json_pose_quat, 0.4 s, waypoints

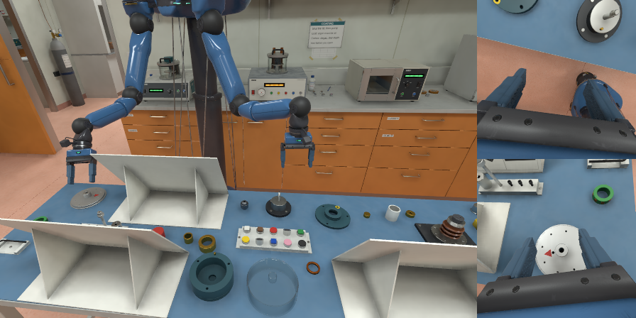R 693 -22 93, 53 41 -75, 62 -79 1, 69. L 235 696 131, 6 6 -100, 45 -89 -3, 94. Base. Camera 1042 935 647, -73 -46 -51, -52 86 -3
{"right": {"position": [0.693, -0.022, 0.093], "rotation": [0.113, -0.883, -0.306, -0.339], "gripper": 0.069}, "left": {"position": [0.235, 0.696, 0.131], "rotation": [0.022, -0.972, -0.232, -0.034], "gripper": 0.094}, "base": [0.000, 0.000, 0.000]}

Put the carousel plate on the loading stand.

{"right": {"position": [0.693, -0.025, 0.031], "rotation": [0.112, -0.884, -0.303, -0.339], "gripper": 0.044}}
